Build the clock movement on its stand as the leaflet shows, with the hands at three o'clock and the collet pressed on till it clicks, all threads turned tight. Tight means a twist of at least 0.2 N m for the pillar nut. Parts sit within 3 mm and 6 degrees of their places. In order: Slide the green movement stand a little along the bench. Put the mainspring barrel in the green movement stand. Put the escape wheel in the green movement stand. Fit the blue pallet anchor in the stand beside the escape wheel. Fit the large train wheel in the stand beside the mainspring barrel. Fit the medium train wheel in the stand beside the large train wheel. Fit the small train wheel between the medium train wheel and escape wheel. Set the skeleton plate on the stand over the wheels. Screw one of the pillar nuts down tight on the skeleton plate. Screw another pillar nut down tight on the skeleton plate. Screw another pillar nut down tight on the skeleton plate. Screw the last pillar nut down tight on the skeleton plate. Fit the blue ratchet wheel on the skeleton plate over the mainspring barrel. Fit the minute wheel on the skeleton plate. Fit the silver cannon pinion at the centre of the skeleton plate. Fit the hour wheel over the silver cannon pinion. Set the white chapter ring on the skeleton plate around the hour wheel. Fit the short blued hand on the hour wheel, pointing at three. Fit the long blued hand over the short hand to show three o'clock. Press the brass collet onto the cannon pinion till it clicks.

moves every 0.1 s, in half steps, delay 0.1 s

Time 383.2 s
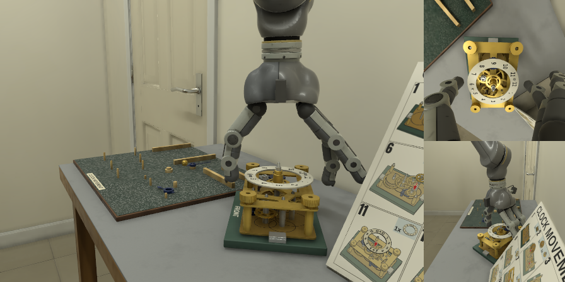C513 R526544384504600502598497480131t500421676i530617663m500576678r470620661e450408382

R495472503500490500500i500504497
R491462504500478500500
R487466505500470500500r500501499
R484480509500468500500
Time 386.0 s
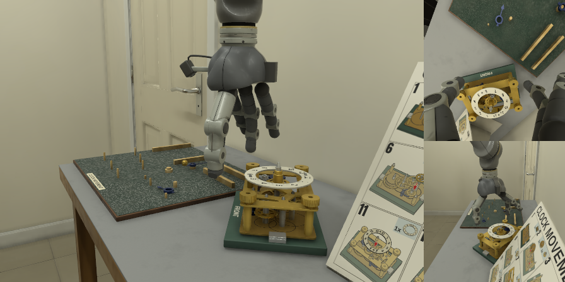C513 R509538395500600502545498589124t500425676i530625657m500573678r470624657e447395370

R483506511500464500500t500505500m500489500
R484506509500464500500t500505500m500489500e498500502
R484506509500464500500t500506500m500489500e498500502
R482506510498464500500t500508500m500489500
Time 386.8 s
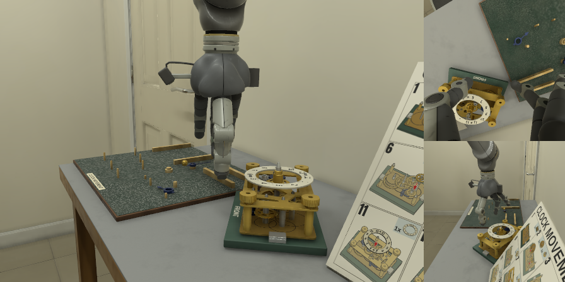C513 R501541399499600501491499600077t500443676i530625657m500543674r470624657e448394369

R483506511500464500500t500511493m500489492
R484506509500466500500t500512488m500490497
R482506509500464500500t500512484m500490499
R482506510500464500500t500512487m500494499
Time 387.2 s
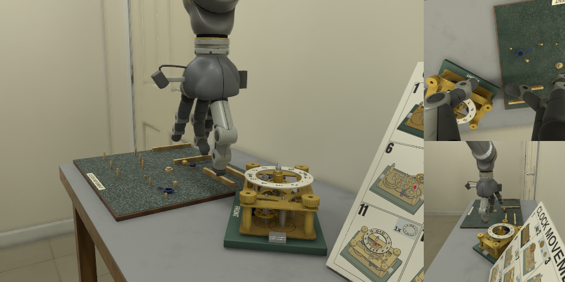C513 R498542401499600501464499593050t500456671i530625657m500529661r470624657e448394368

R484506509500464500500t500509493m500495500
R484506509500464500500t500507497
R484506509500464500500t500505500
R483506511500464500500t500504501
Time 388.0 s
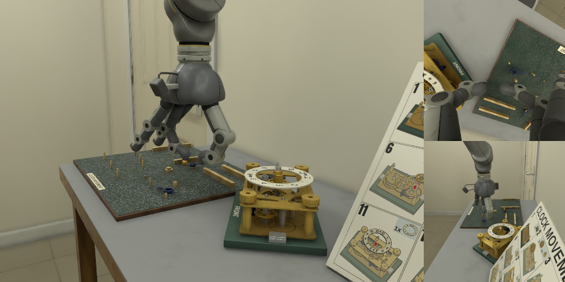C513 R490545406499600500420499560023t500474658i530624658m500521660r470624657e449394367

R482506510500464500500t500503499i500496503m500496498r500495504e499502504
R483506511500464500500t500502500i500501500m500501500r500499501e497502505
R483506511500464500500i500501500r500502498
R484506509500464500500i500502498r500505496
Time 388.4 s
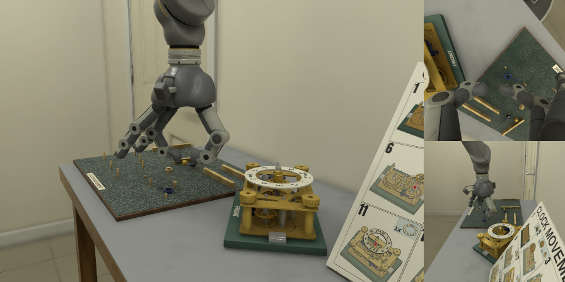C513 R486546408500600500405500532019t500476658i530624658m500519659r470620661e450395367

R484504509500464500500r500503497
R483504511500464500500
R482506510500464500500
R482506509500464500500
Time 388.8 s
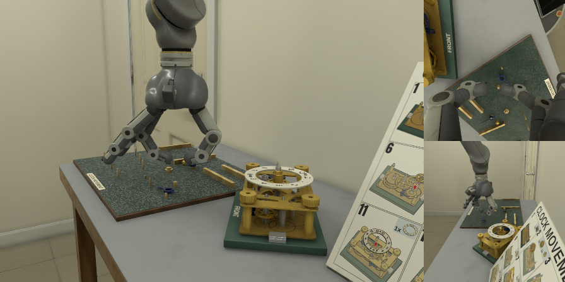C513 R482548410500600499400500504021t500476658i530624657m500520660r470624657e450395367

R484506509500464500500
R484506509502466500500
R486506507502472500500
R491504504500480500500
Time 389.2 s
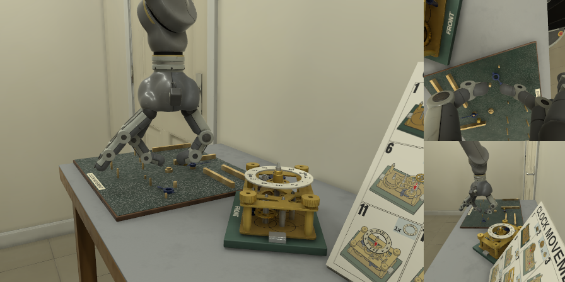C513 R479549412500600500402500480021t500476658i530624657m500521660r470624657e451396367

R495502503
R498500502500498500500
hold
hold
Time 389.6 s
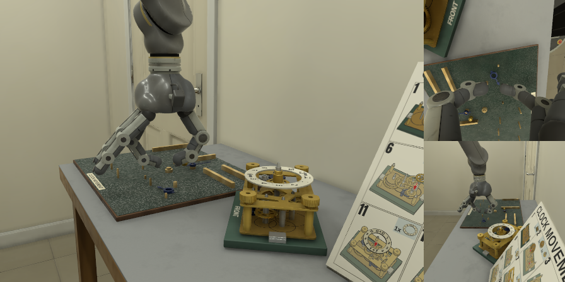C513 R477549413500600500404500471021t500476658i530624657m500521660r470624657e451396367

hold
hold
hold
R502508500
R502518500
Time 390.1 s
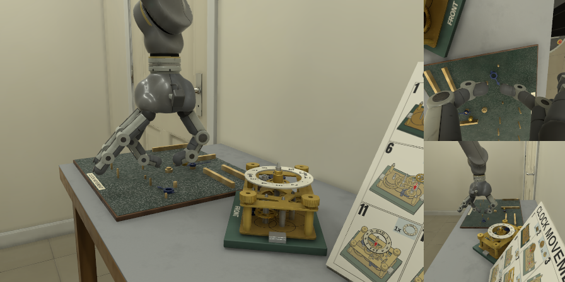C513 R477550413500600500404500471021t500476658i530624657m500521660r470625657e452396367

R500532500
R500542500
R500542500
R500534500
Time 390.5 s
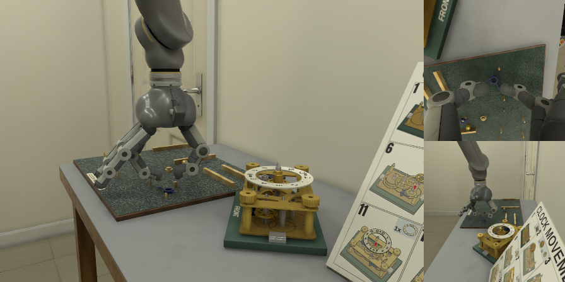C513 R478557413500600500404500471021t500476658i530624657m500521660r470625657e454401371

R500524500
R500516500
R502508500
hold
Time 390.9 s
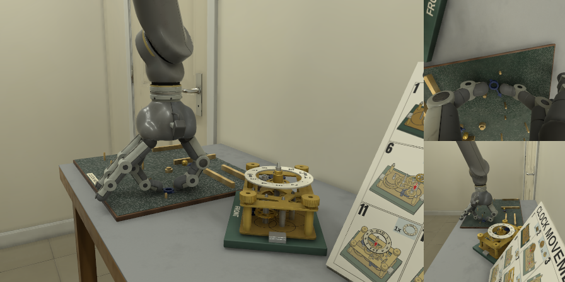C513 R478562413500600500404500471021t500476658i530624657m500521660r470625657e456405373

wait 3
Rt500506500m500495500
hold
hold
Rt500504500m500495500
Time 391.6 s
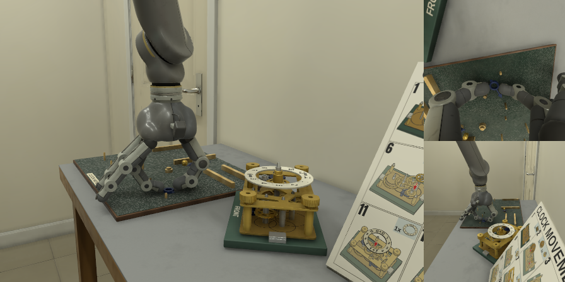C513 R478562413500600500404500471014t500480658i530624657m500517660r470625657e456405374

Rt500499499i500500501m500498499
Rt500501498i500498502m500495497r500496504
Ri500493506m500494497r500493506
Rt500502498i500493506r500493506
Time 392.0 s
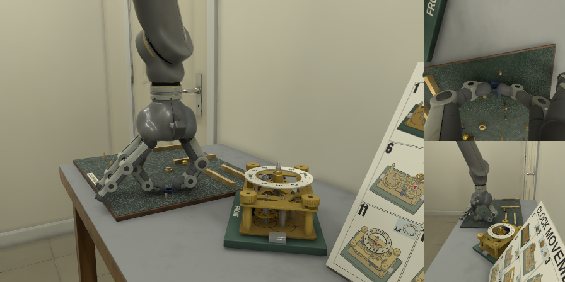C513 R478562413500600500404500471011t500480658i530623658m500515659r470623658e456405374

R500494500t500504498i500492506r500492506
R500486500i500492506r500492506
R500470500i500492506m500495498r500492506
R500450500i500492505r500492505e477466481
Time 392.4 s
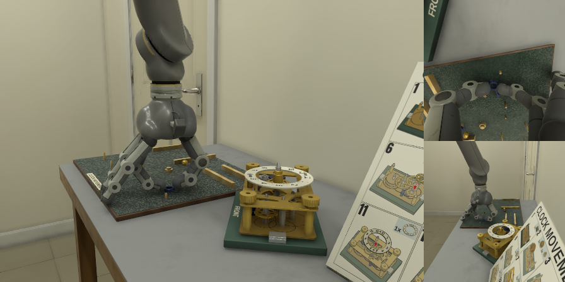C513 R478560413500600500404500471011t500480658i530614666m500515660r470613666e455402372

R498446500i500492505r500492505
R498456500i500492505m500494497r500493504
R500474500i500492505r500493504
R502490500i500492504r500494503
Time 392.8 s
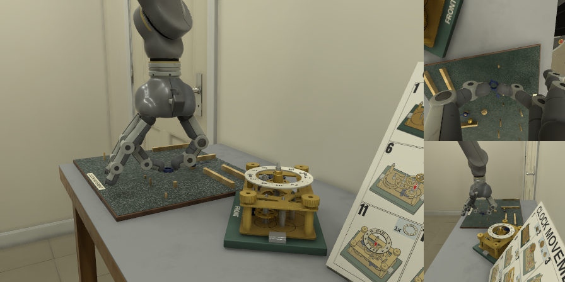C513 R477551413500600500404500471011t500480658i530605671m500515660r470605672e451397368

hold
Ri500496502r500496502
Ri500497501r500496502
R502500498500504500500
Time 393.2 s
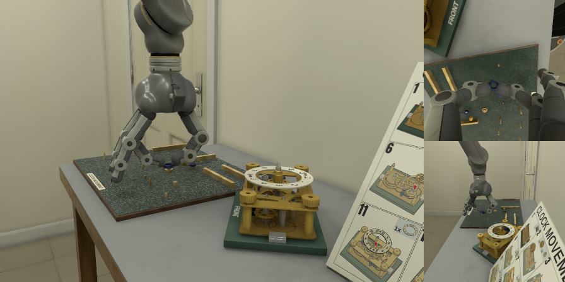C513 R478549413500600500404500471011t500480658i530597675m500515660r470598675e451396368

R505498497500512500500
R509496496500522500500
R512494492500530500500
R514494491500534500500
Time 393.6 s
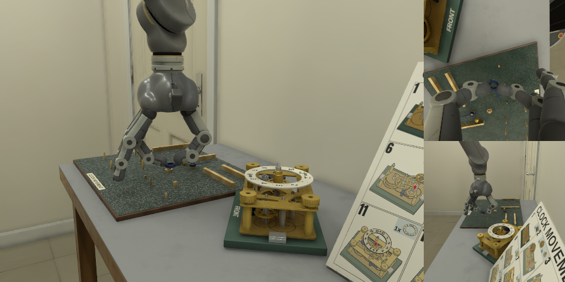C513 R479549412500600500401500483011t500480658i530595676m500515660r470596676e451396368

R517494489500536500500
R516494491500536500500
R514494491500536500500
R514492491500536500500
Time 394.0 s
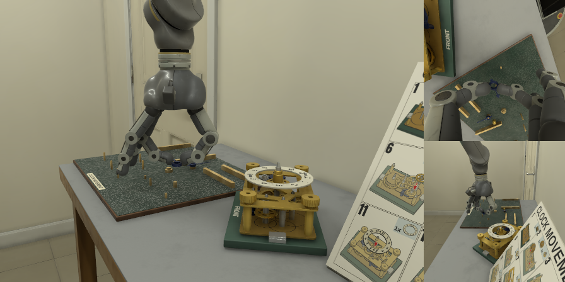C513 R483548410500600500401500510011t500480658i530595676m500515660r470596676e450395367

R514492491500536500500
R516494491500536500500
R516494491500534500500
R516494491500536500500
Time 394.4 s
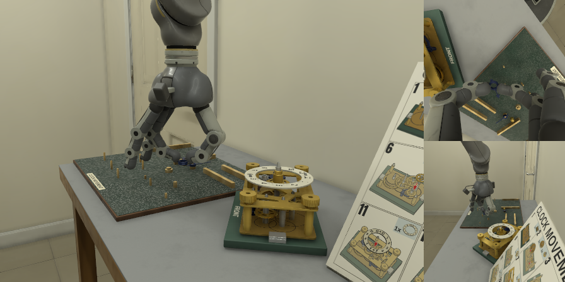C513 R486546408500600500407500537011t500480658i530595676m500515660r470596676e449395367

R514494491500536500500
R514494491498536500500
R516494491498536500500e490498508
R516494491500536500500e493498507
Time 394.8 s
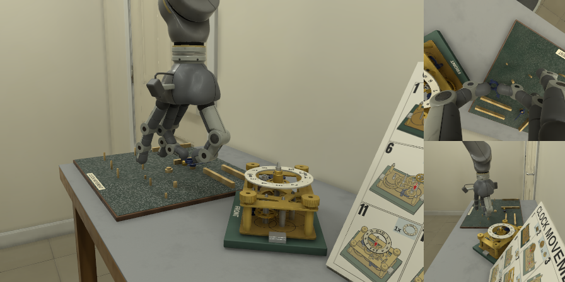C513 R489545406500600500421500562011t500480658i530595676m500515660r470596676e448394367

R514494491500536500500e495498505
R515494489500536500500e495498503
R514494491500534500500e495500503
R516494491500534500500
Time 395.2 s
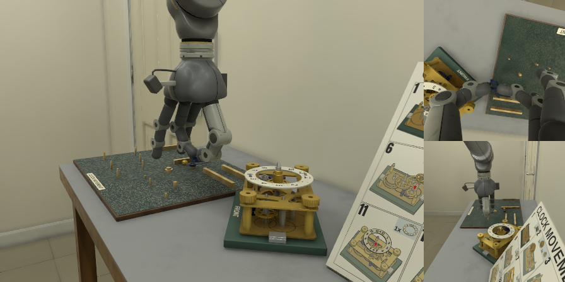C513 R493543404500600500441500581011t500480658i530595676m500515660r470596676e447394369

R516492491500536500500
R516492491500536500500
R516494491500536500500
R514494491500536500500
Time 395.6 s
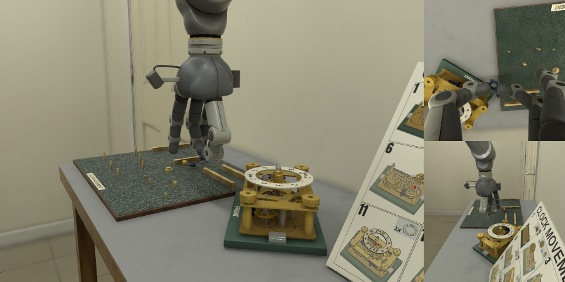C513 R497542402500600500469500595011t500480658i530595676m500515660r470596676e446394369

R514494491500536500500
R514494491500536500500
R515494489500536500500
R516494491500536500500
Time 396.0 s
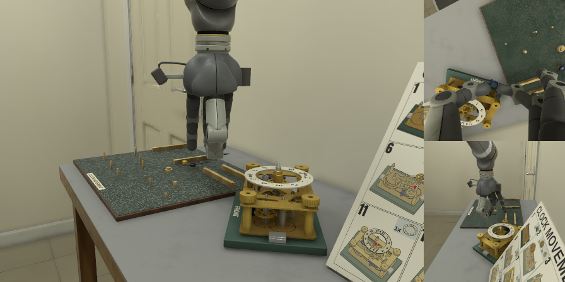C513 R500540400500600500497500600011t500480658i530595676m500515660r470596676e446394370

R516494491500536500500
R514494491500534500500
R514494491500534500500e494504511
R516494491500536500500
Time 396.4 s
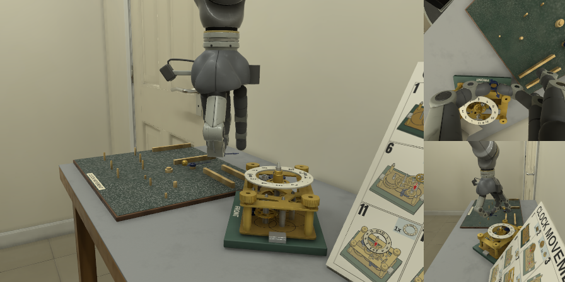C513 R503539398499600500521500598011t500480658i530595676m500515660r470596676e445394371

R516494491500536500500
R516492491500536500500
R517492489500536500500
R514494491500536500500
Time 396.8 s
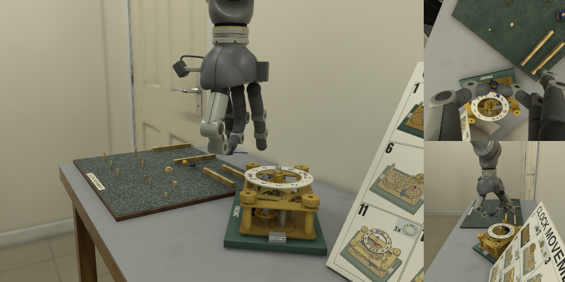C513 R506538396500600500547500588011t500480658i530595676m500515660r470596676e444395373

R514494493500536500500
R514494491500536500500
R515494489500536500500
R517494489500534500500
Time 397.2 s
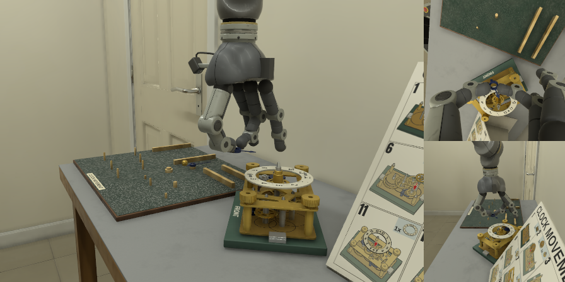C513 R510536394500600501570500571011t500480658i530595676m500515660r470596676e444396374

R516494491500534500500
R514494493500536500500
R514494493500536500500
R516492491500536500500e495508513
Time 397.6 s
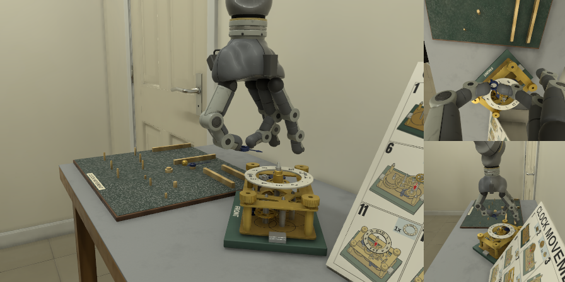C513 R513535392500600501587500550011t500480658i530595676m500515660r470596676e444397375

R516494491500536500500
R514494491500536500500
R514494491500536500500
R517494489500534500500
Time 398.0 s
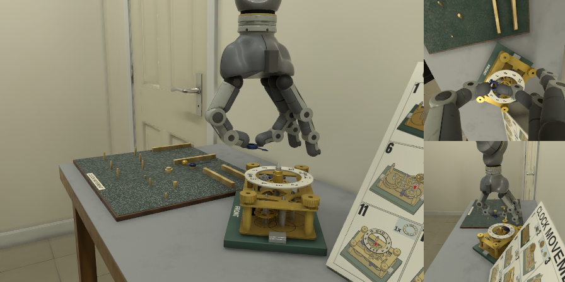C513 R516534390500600501597500523011t500480658i530595676m500515660r470596676e443399378

R516494491500536500500
R514494491500536500500
R514494491500536498500
R516492491500536498500
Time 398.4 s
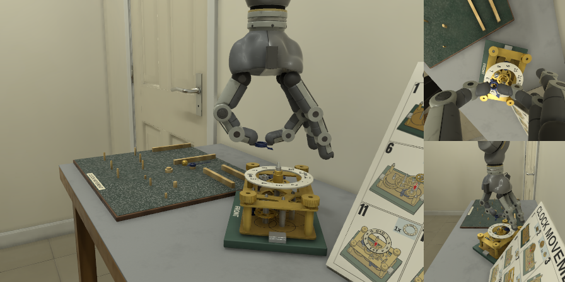C513 R520532388500600501600500496011t500480658i530595676m500515660r470596676e444400380

R516494491500536500500
R517494489500534500500t500503499m500493496r500499500
R514494491500534500500
R514498491500536500500e501516516
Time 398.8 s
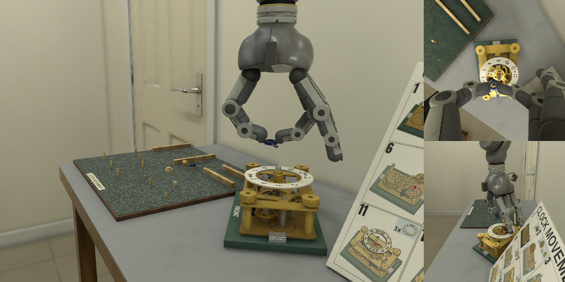C513 R523531386501600501595500469011t500480658i530595676m500515660r470595676e444402382

R514506491500536500500e504522519
R511516494500528500500
R507524495500516500500
R503522496
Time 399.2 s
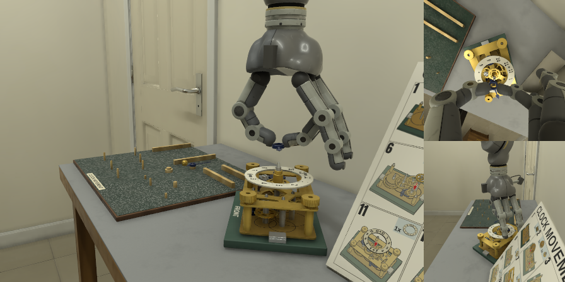C513 R526533385500600501585500447011t500480659i530595676m500515659r470595676e445406385

hold
R500502500
hold
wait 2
Rt500504498m500495498
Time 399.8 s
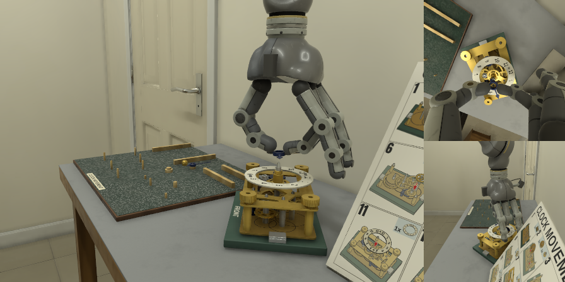C513 R526535384501600501585500447011t500480659i530595676m500515659r470595676e446408386

hold
hold
hold
R500500500500502500500
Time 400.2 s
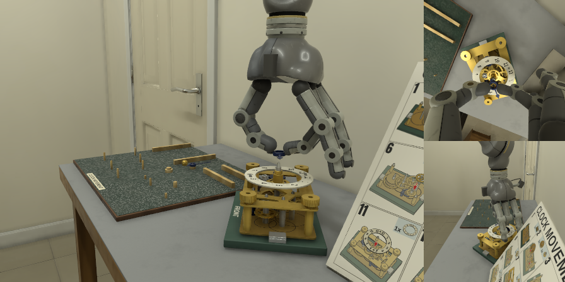C513 R526535384501600501585500447011t500480659i530595676m500515659r470595676e446408386

hold
hold
R500506500502500500500
R500514500504500503500
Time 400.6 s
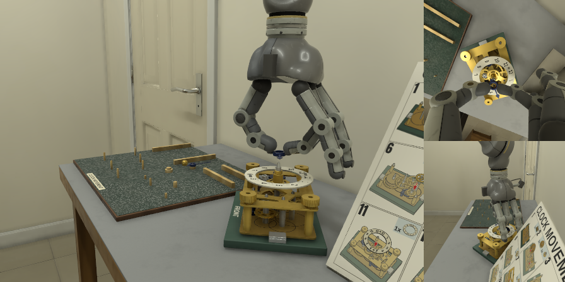C513 R526535384501600501584500446011t500480659i530595676m500515660r470595676e446408386

R500522498
R500528498
R500526500
R500520502
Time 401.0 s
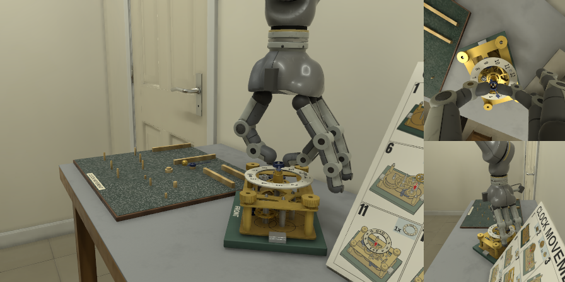C513 R526541384499600502584502446011t500480659i530595676m500515660r470595676e449410386

R500510500
hold
hold
hold
hold
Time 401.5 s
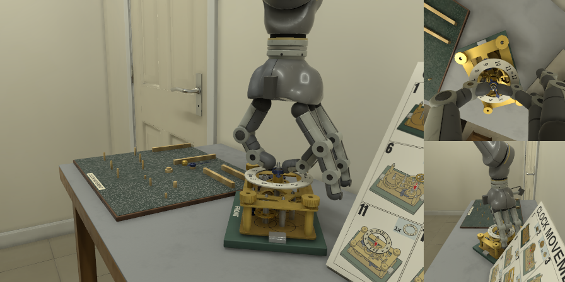C513 R526543384499600502584502446011t500480659i530595676m500515660r470595676e450412386

Rt500502499m500497499
Rt500499500m500499500
Rt500498500m500502500
Rt500497500m500503500
Rt500498500i500505497r500505497
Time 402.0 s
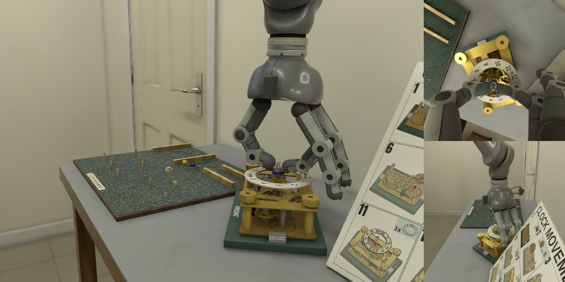C513 R526543384499600502584502446013t500479659i530595676m500515660r470595676e450412386

Rt500500499i500517491m500503500r500516491
R500494500i500520488r500520488
R500480500500498500500i500516490r500519488
R494468507500490500500i500513491r500515490
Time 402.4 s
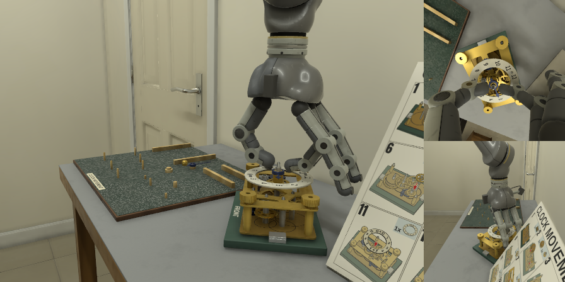C513 R526542384499600502584502446017t500478658i530612667m500519660r470611667e449411386

R488466520500480500500i500509494r500509493
R483476533500472500500i500507495r500505495
R480492539500466500500i500503497r500503497
R478502538500462500500
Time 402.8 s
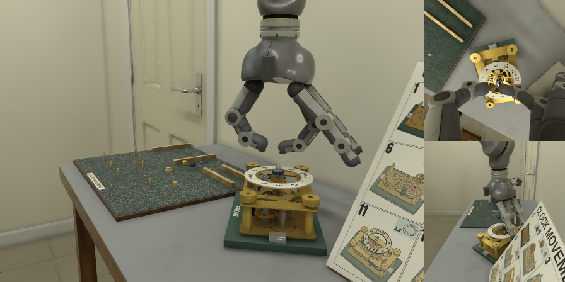C513 R523536390499600502592501461017t500478658i530623659m500519660r470623658e446407385

R478506538500462500500
R478506538498464500500
R478506538498464500500e488502510
R478504538500464500500e490502508
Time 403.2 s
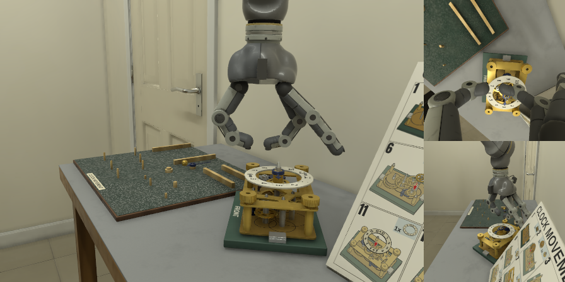C513 R518537399499600501600501492017t500478658i530624657m500519660r470625657e443406386

R480504537500464500500
R480504537500462500500
R478506538500462500500
R478504538500464500500
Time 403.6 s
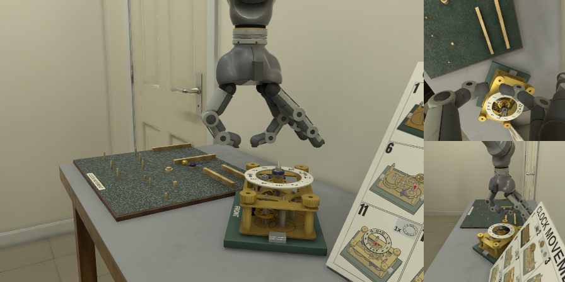C513 R514538406499600501598501518017t500478658i530624657m500519660r470625657e441405386

R478504538500464500500
R480504539500464500500
R480504539500464500500
R478506538500464500500
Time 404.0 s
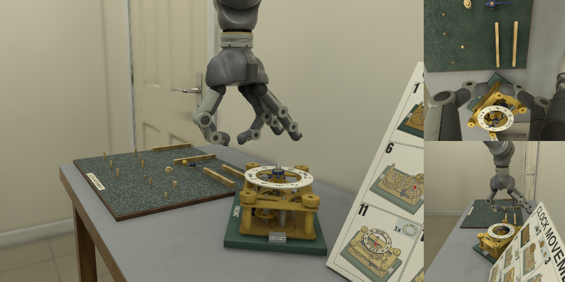C513 R509539415499600500590501545017t500478658i530624657m500519660r470625657e440405387

R478506538500464500500
R480504537500464500500
R478504538502464500500
R478504538502464500500
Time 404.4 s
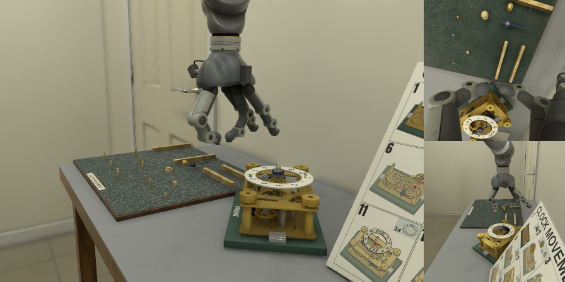C513 R504540424499600499573501568017t500478658i530624657m500519660r470625657e439406388

R478504536500464498500
R478506538500464498500e489508512
R478506538500464500500
R478504538500464500500
